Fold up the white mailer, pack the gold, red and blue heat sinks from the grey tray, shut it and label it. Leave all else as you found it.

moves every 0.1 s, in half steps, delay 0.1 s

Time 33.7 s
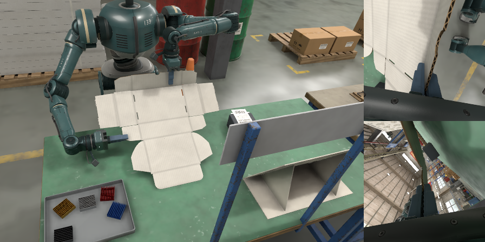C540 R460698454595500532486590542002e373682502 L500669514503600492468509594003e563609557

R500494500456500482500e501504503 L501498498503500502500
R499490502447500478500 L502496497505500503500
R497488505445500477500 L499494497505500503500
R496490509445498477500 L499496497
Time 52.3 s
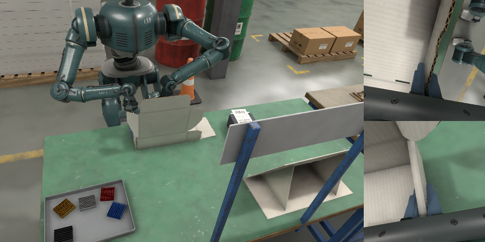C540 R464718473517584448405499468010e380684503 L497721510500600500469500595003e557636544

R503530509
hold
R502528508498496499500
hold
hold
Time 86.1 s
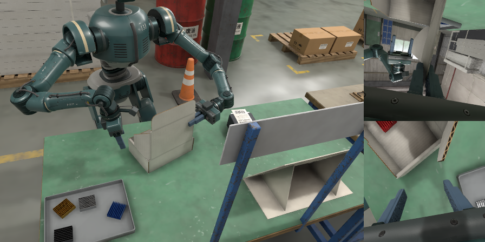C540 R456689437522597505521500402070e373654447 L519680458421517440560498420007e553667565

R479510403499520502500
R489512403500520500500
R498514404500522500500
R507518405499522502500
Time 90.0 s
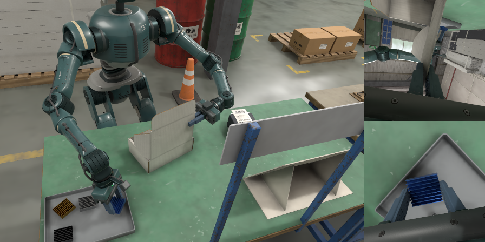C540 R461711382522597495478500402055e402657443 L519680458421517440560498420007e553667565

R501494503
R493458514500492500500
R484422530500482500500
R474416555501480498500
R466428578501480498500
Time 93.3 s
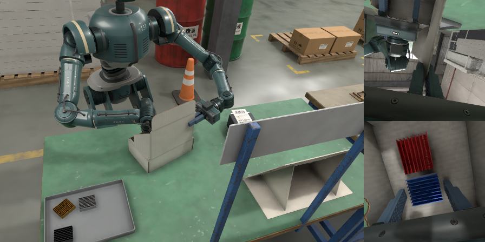C540 R490720461518597514562500421069e405672451 L519680458421517440560498420007e553667565

R493418503e502464479
R482406505502502501500
R457416507501512503500
R433436505501524503500
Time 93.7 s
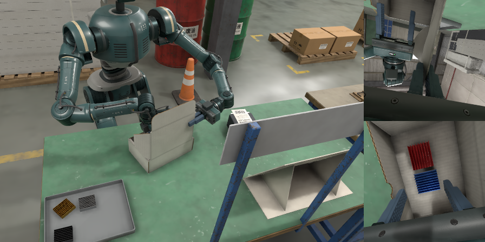C540 R487701462518597513560500420069e402664446 L519680458421517440560498420007e553667565

R419456488502530504500
R415468469501530506500
R415478454501530506500
R418484446501530506500
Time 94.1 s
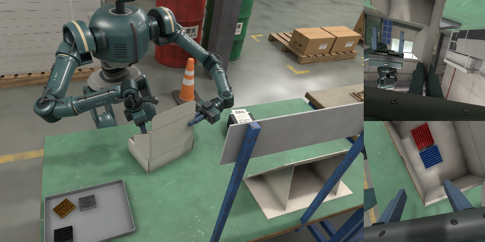C540 R471692459518598510544501410069e390660445 L519680458421517440560498420007e553667565

R419488438501532506500
R424492434499530504500
R429496430499530504500
R431498427499530504500
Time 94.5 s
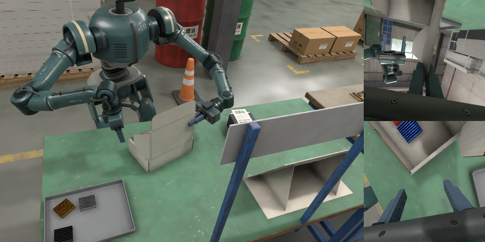C540 R454689446517598506521502402069e371654447 L519680458421517440560498420007e553667565

R435500422499530504500
R436502420501530506500
R440504418499530504500
R443508417498530506500
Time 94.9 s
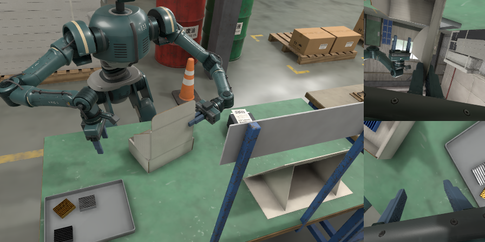C540 R439689429515599503498503400069e360648451 L519680458422517440560498420007e553667565

R447510415498530506500
R449512415499530504500
R453516412499530504500
R458518413499530504500
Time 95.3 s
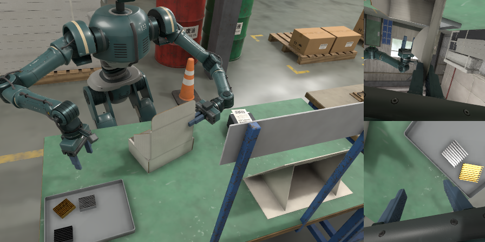C540 R427691411512599500475503403069e358647452 L519680458422517440560498420007e553667565

R460524412499530504500e526506486
R465532413498530506500e532504485
R473548423497530505500e541516482
R481556436497528505500e541520487
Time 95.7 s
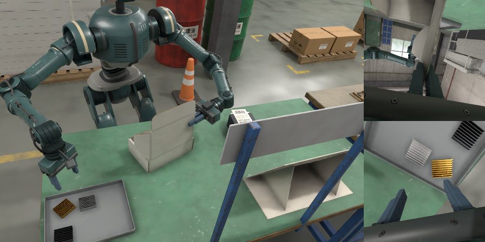C540 R418696391508600498453502412069e364648449 L519680458422517440560498420007e553667565

R490540464498518503500e527516492
R498514489499506502500e509506497
R501502498
hold
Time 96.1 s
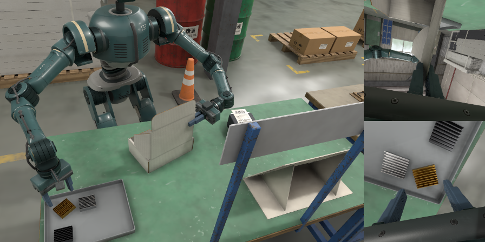C540 R415704383506600496441500419069e370651447 L519680458422517440560498420007e553667565

R503508499
R502542497
R501576496500498500500
R499574497
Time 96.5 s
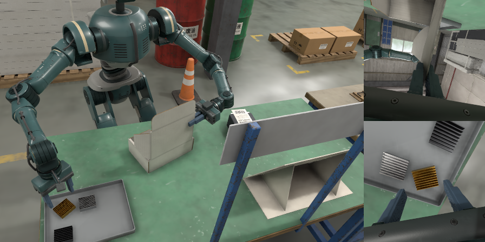C540 R415708382506600496441500419069e371652447 L519680458422517440560498420007e553667565

R500550500
R500526500
R501514498
R501506498
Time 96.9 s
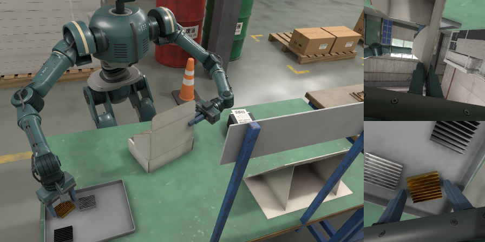C540 R415720382506600496442500419069e373657448 L519680458422517440560498420007e553667565

R500502500
R500500500500500500479
hold
hold
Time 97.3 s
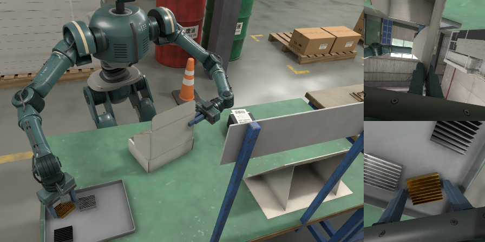C540 R415720382506600496442500419060e373657448 L519680458422517440560498420007e553667565

hold
R500498500
R500488500
R498476499500500500504
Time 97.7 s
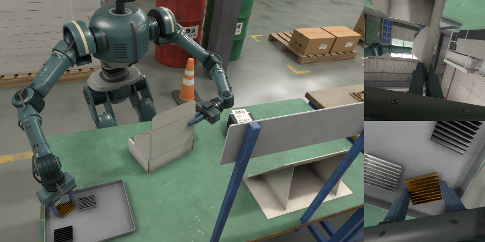C540 R415720382506600496442500418055e373657448 L519680458422517440560498420007e553667565

R501462498
R503456499
R500470500
hold
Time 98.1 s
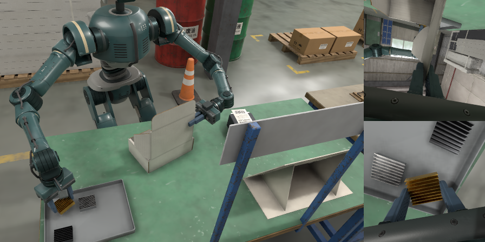C540 R415712382506600496442500418055e371654447 L519680458422517440560498420007e553667565

hold
hold
R508462517500488500500
R514424536500476500500
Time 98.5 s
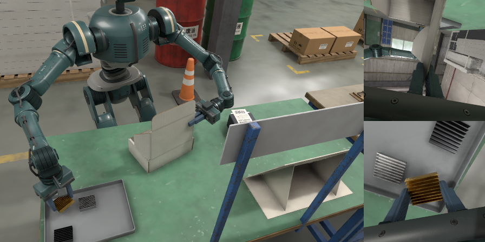C540 R415711382506600496443500418055e372654447 L519680458421517440560498420007e553667565

R523420559500474500500
R532438577501472498500
R541452589503472499500e469476510
R547460595503472499500e481484506
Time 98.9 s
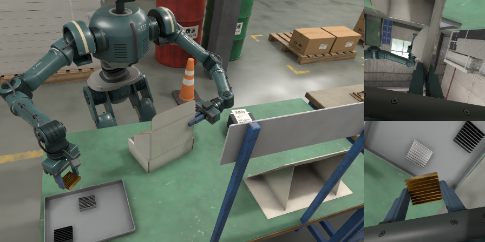C540 R421695396507600496461499408055e364649449 L519680458421517440560498420007e553667565

R553468599503472499500e491492503
R556474599503472499500e504500498
R562478598502472501500
R568484595501472498500
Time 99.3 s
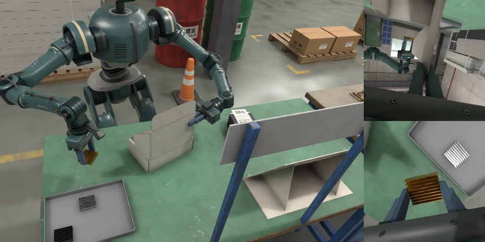C540 R434688420507600498484499401055e362647449 L519680458421517440560498420007e553667565

R572488593501472498500
R575492590502472501500
R577496582502472501500
R581500577501472498500e578518481
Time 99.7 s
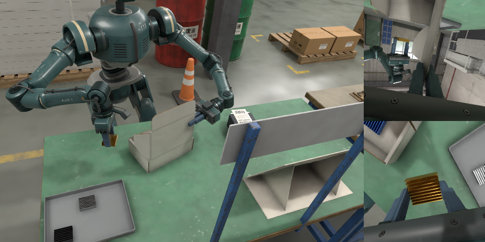C540 R448686438506600500503500400055e371651447 L519680458421517440560498420007e553667565

R582506568501472498500e576504481
R583514559501472498500e582504486
R582528546501472498500e581516495
R574542533500472500500
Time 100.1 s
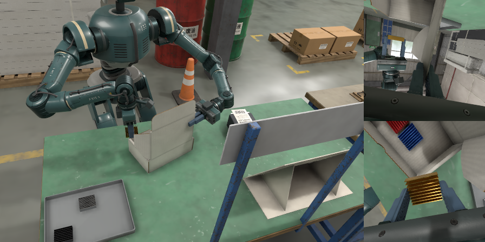C540 R469689453507600502527500404055e393655442 L519680458422517440560498420007e553667565

R558558518500472500500
R543570505501472498500
R525574495501474498500
R511570491498474499500
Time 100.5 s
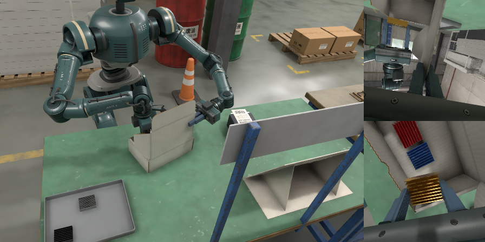C540 R479703455506600504547501412055e402661444 L519680458421517440560498420007e553667565

R502564489498472499500
R500558490500474500500
R496552495500484500500
R498542499
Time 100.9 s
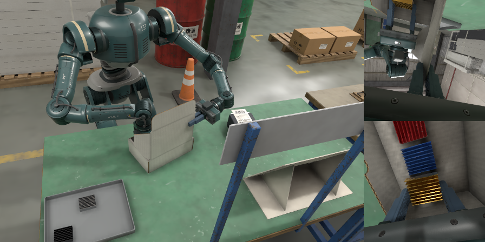C540 R479715453505600505561500421055e401664446 L519680458422517440560498420007e553667565

R498528499
R500518500500500500514
R500508500
hold
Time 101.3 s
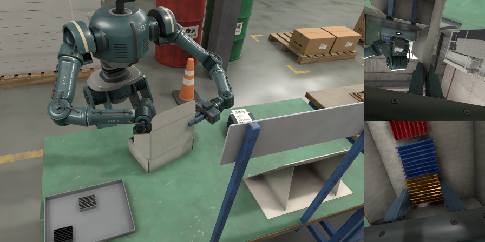C540 R479721453506600504562500422064e401666447 L519680458422517440560498420007e553667565

hold
R500496500
R500472500
R500446500
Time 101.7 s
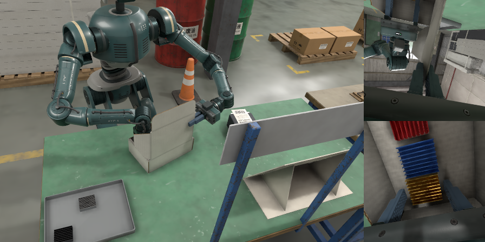C540 R479718453506600504562500422069e401666447 L519680458422517440560498420007e553667565

R497440501
R493444503
R492446502
R493450503
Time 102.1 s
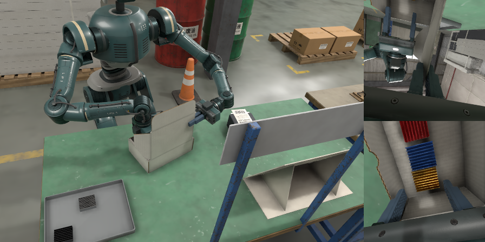C540 R478707454506600504562500422069e401662445 L519680458422517440560498420007e553667565

R496470502
R497492501
hold
hold
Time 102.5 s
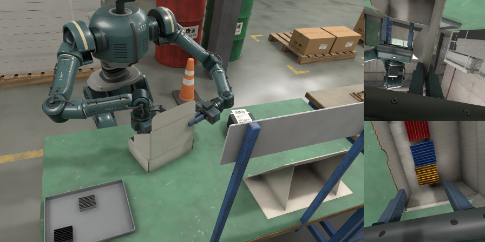C540 R477702454505600504562500422069e400659444 L519680458422517440560498420007e553667565

R479474495514524497460
R456448490528548495460
R446444476532558493460
R448454462532556493460
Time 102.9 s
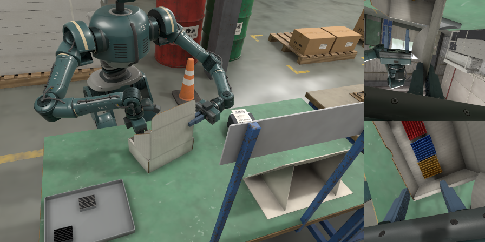C540 R471694452511598515542510410052e394658444 L519680458422517440560498420007e553667565

R451462447532556495460
R461468437532556495462
R472476428533556494500
R482484423531556494500
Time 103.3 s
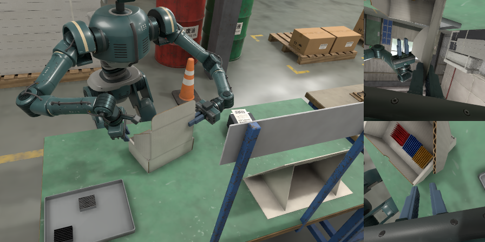C540 R461686440526591531502532405016e379655445 L519680458422517440560498420007e553667565

R500490422531554494500
R517492425531554494500
R538498437531556494500
R556500453531556494500
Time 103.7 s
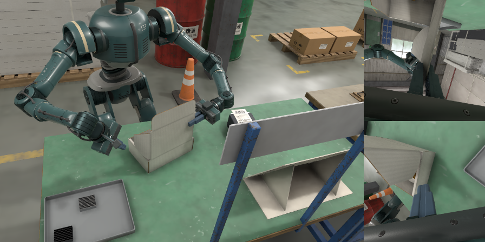C540 R464683422548579538463557427000e379656445 L519680458422517440560498420007e553667565

R567502487531556494500
R565504522528552495500
R533506554520528499500 L498506506495500494500
R499508572512502503500 L493506510488500489500
